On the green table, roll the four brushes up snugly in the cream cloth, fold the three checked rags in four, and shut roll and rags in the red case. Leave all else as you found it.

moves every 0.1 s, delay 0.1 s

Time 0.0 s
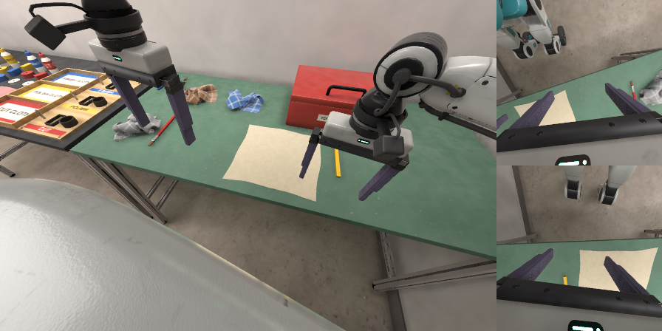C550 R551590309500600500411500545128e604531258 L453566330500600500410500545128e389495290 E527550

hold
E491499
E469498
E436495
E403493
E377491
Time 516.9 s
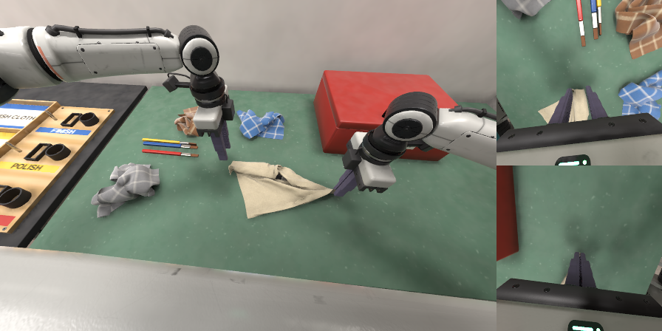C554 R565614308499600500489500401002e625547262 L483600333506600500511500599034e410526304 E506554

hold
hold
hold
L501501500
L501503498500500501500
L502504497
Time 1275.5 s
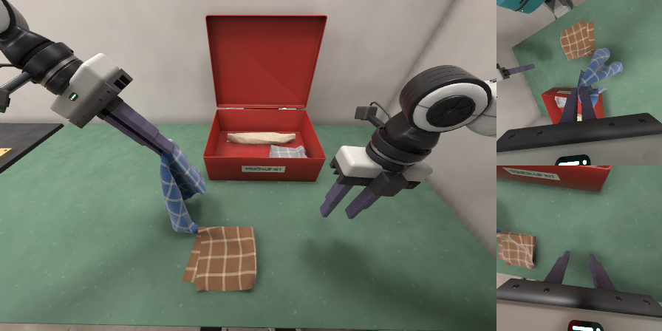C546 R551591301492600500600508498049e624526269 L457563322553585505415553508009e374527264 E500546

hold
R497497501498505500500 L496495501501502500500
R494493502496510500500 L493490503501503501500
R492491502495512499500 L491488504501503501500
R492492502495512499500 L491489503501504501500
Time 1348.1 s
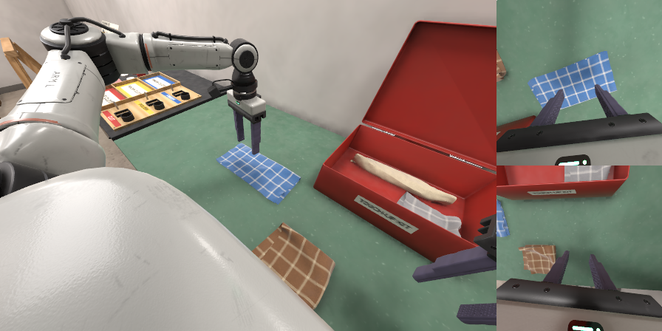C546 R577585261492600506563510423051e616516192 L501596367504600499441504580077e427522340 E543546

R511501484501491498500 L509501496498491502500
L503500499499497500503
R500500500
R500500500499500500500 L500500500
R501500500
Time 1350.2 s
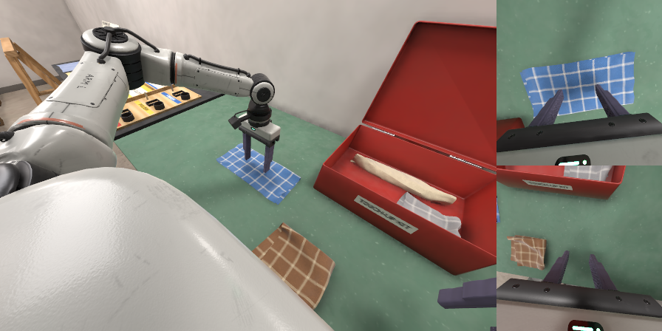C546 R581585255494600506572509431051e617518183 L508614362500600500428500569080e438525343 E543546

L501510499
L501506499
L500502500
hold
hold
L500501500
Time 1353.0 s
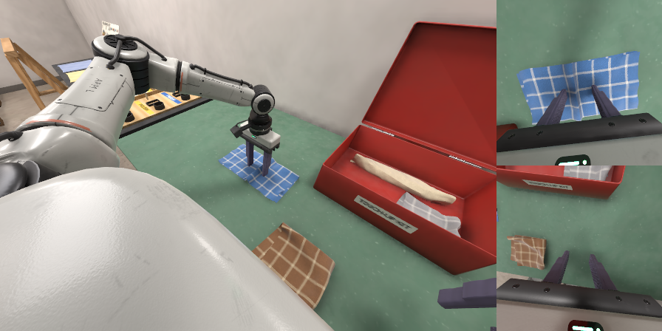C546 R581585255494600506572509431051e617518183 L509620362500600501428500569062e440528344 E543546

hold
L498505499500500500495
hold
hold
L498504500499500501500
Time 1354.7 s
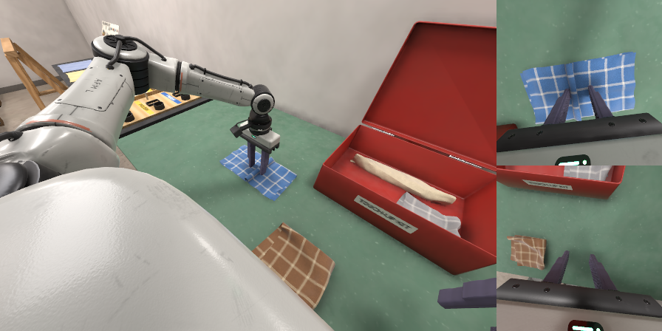C546 R581585255494600506572509431051e617518183 L509620362500600500428500569045e440528344 E543546

L499505499500500500495
hold
hold
hold
L498505500499500501496
hold
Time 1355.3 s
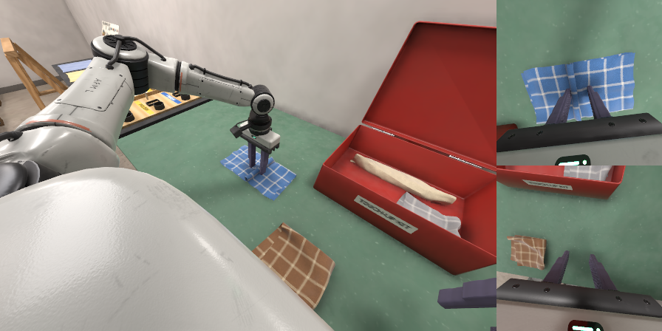C546 R581585255494600506572509431051e617518183 L509620362500600501428500569041e440528344 E543546

hold
L499506500500500500500
L499505500500500500495
hold
hold
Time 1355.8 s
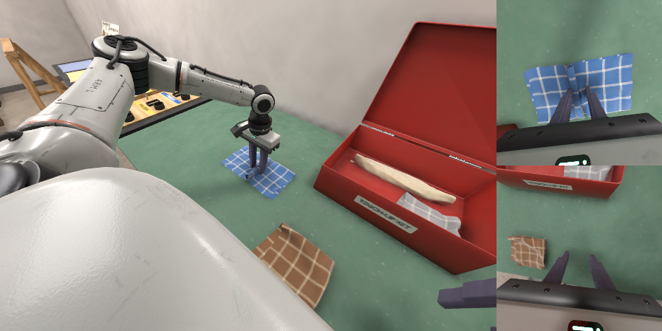C546 R581585255494600506572509431051e617518183 L509620362500600500428500570032e440528344 E543546

hold
L498505500500500500495
hold
hold
hold
L498505499499500501495
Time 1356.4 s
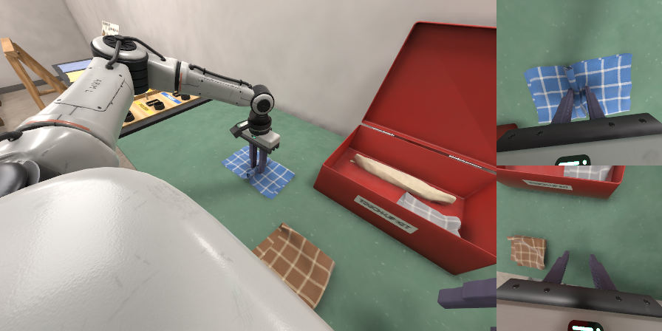C546 R581585255494600506572509431051e617518183 L509620362501600501428500570028e440528344 E543546

hold
hold
hold
L498505499500500500496
hold
hold
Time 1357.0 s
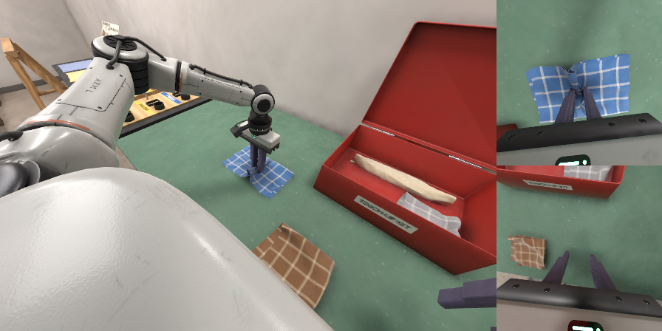C546 R581585255494600506572509431051e617518183 L509620362501600501428500570020e440528344 E543546

hold
L498505500499500501495
hold
hold
hold
L499505499500500500495
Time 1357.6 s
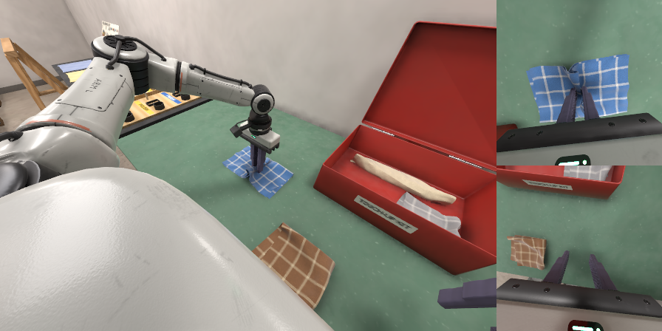C546 R581585255494600506572509431051e617518183 L509620362500600500428500570015e440528344 E543546

hold
L499505500499500500494
L499505500499500501494
L498505500
hold
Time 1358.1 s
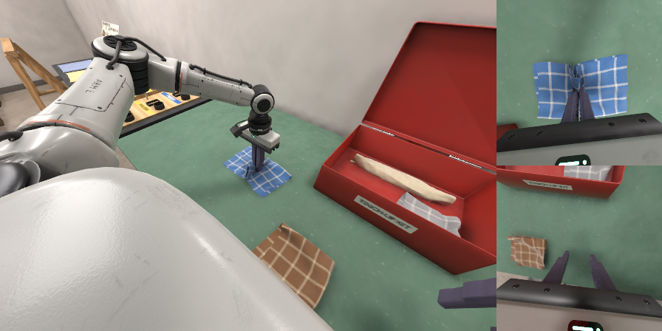C546 R581585255494600506572509431051e617518183 L509620362500600500428500570005e440528344 E543546

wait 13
L498506500
hold
L498505500
hold
hold
hold
hold
hold
hold
hold
hold
L498506500
hold
L498505500
hold
hold
hold
hold
hold
hold
hold
L498506500
hold
L498505500
hold
hold
hold
hold
hold
hold
hold
L498506500
hold
L498505500
hold
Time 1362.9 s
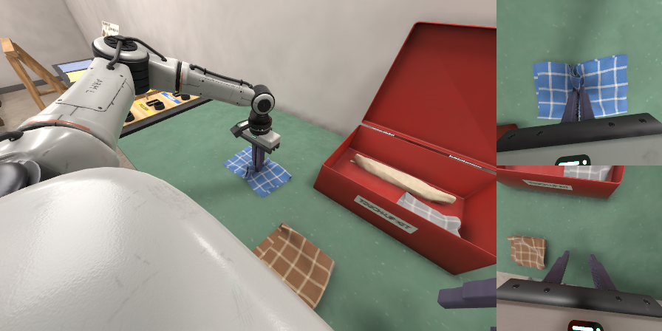C546 R581585255494600506572509431051e617518183 L509620362500600500428500570005e440528344 E543546

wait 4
L498501500
L498496500
L498492500
L499490500
L500490500
L500489500500499500500
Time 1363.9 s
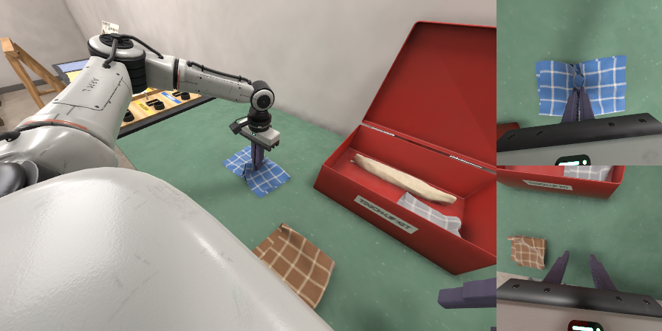C546 R581585255494600506572509431051e617518183 L508617362500600500428500569004e439527344 E543546

L500486500
L500484500500500500500
L500484500
L500484500
L500483500
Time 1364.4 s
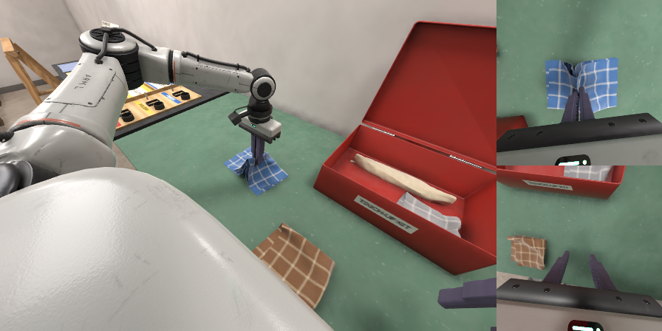C546 R581585255494600506572509431051e617518183 L508609362500600500428500569004e437525343 E543546

L500483500
L500483500
L500483500e499492498
L500483500e500491498
L501483500
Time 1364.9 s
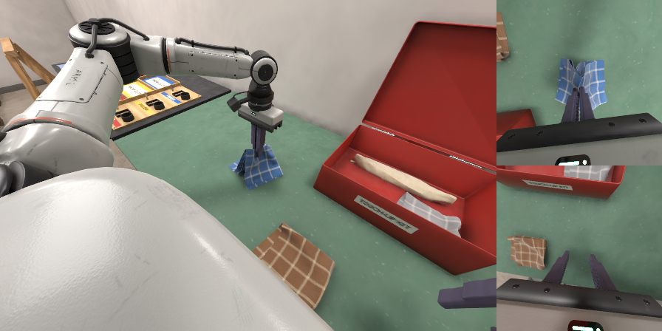C546 R581585255494600506572509431051e617518183 L508600362500600500428500569004e436522342 E543546

L501484500
L501484499
L501483499
L501483500
L501483500
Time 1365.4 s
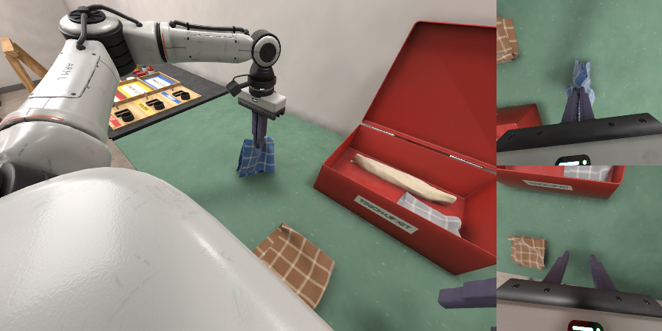C546 R581585255494600506572509431051e617518183 L509590362500600500428500569004e436518341 E543546

L502483500
L504483499499500499500
L507483498498500497500
L508483498497500496500
L508483499497500496500e501493498
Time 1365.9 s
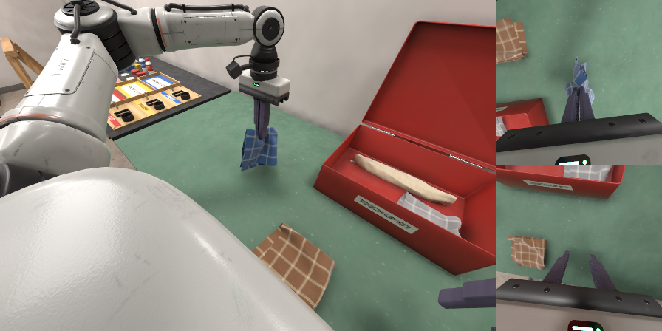C546 R581585255494600506572509431051e617518183 L510581361502600499428502569004e437516341 E543546

L507484498497500497500
L508484498497500497500
L508483498497500496500
L507484498497500496500
L504490499
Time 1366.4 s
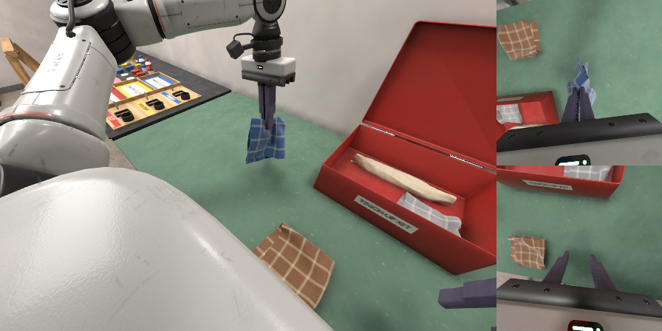C546 R581585255494600506572509431051e617518183 L515572360509599493428512569004e438513340 E543546

hold
hold
hold
hold
hold
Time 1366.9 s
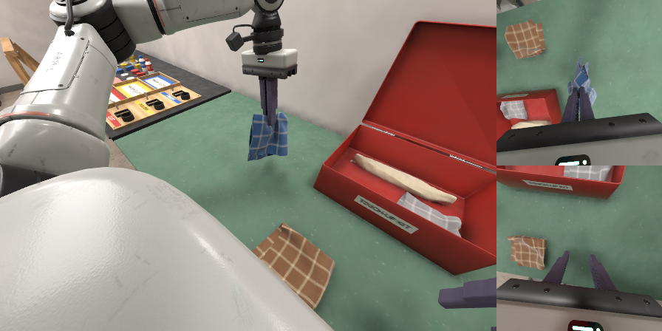C546 R581585255494600506572509431051e617518183 L516569360511599491428514568004e438513340 E543546

hold
hold
hold
hold
hold
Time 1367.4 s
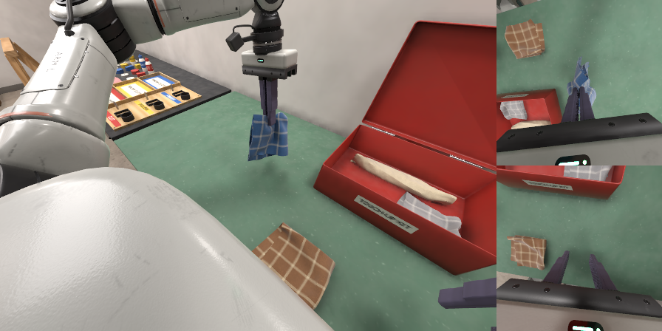C546 R581585255494600506572509431051e617518183 L516569360511599491428514568004e438513340 E543546

hold
hold
hold
hold
hold
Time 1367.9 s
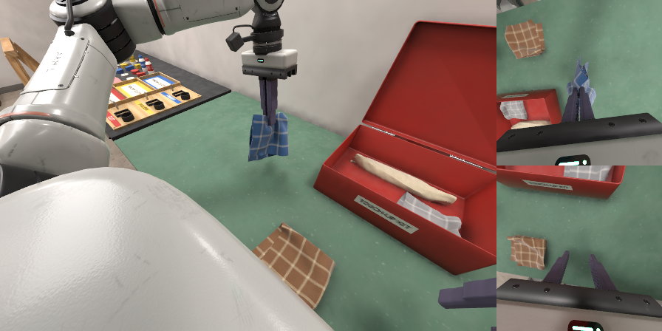C546 R581585255494600506572509431051e617518183 L516569360511599491428514568004e438513340 E543546

hold
E496500
E477500
E446500
E413500
E388500
E380500
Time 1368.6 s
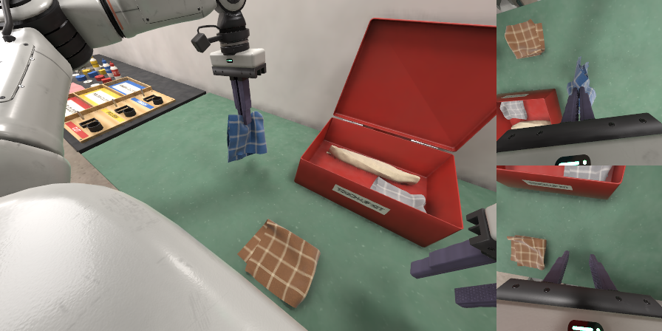C546 R575585270493600505583509445051e624518206 L491569361512599494417514554004e419513327 E532546

E389500
E415500
hold
hold
hold
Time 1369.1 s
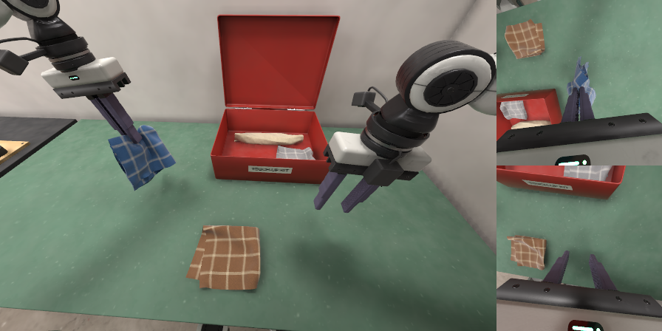C546 R544585302491600500600509495051e619518272 L426569338514599501401514504004e381513271 E502546

hold
hold
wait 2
L509494504501500498500
L518488509502500497500
R500500500 L522486510501500497500
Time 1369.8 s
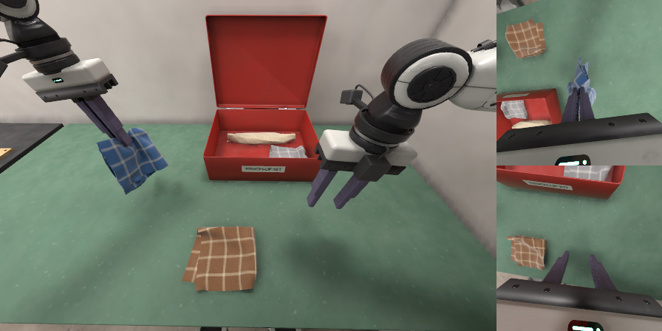C546 R543585303491600500600509498051e618518275 L425568336515599502401515502004e381513269 E500546

L522487510501501496500
L521487510502501496500
L521486510502500496500e510492507
L522486509502500496500
L522486509502500496500
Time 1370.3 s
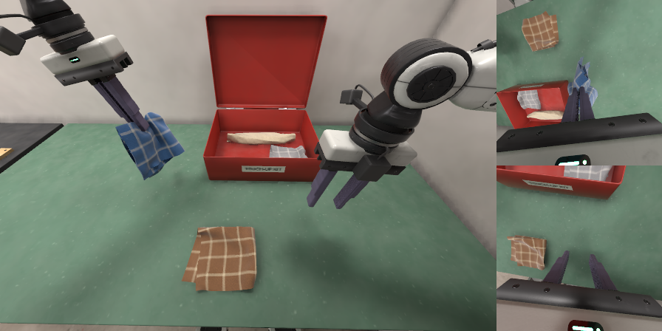C546 R542585303491600500600509498051e618518275 L437561342522598504402521503004e387509274 E500546

L521487510501500496500
L522487511501500496500
L526491513502500496500
L529496516502501496500
L531498518502501495500e520498515
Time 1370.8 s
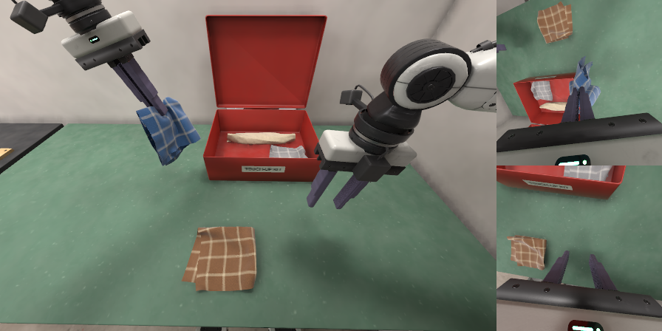C546 R542585303491600500600509498051e618518275 L449554348529596507404528504004e394507280 E500546

L531499518502500495500e520498514
L531498517502500496500e521500514
L531498517502500496500e522501514
L531498518502500495500e523502515
L531498518502500495500e523502513
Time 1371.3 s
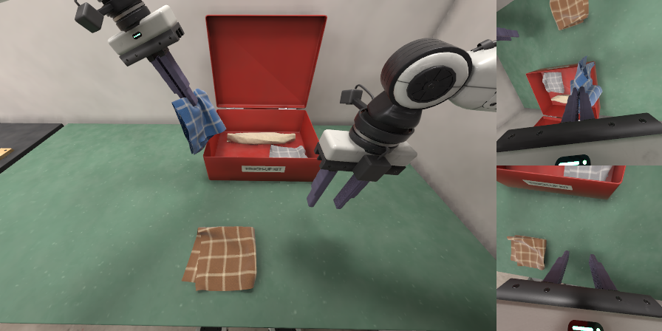C546 R542585303491600500600509498051e618518275 L467553357536593509407536506004e406507288 E500546

L531498518502501496500
L531498518502501496500
L531498518502500495500
L530499516502500495500
L527502511502500497500
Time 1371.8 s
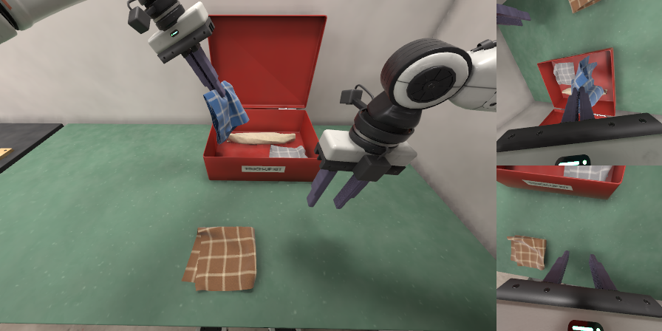C546 R542585303491600500600509498051e618518275 L484552367544589511410543508004e420509295 E500546

L525506506502500498500
L523507503502500497500
L522508503501500497500
L522508502501500498500e511502503
L523508502501500498500e512502503
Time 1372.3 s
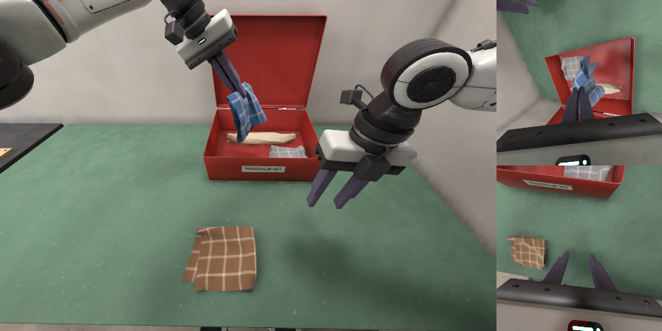C546 R542585303491600500600509498051e618518275 L497555371549587513413548509004e429513298 E500546

L523508502501501497500e512505503
L522508503501501497500
L523508503501500498500
L523508502502500498500
L523508502502500497500
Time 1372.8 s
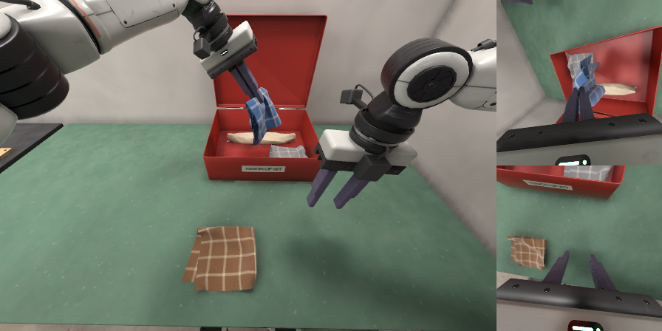C546 R542585303491600500600509498051e618518275 L510559372552584513415551510004e437515300 E500546

L522508502501500497500
L522508503501500497500
L522508502
L519510502501500499500
L516511501
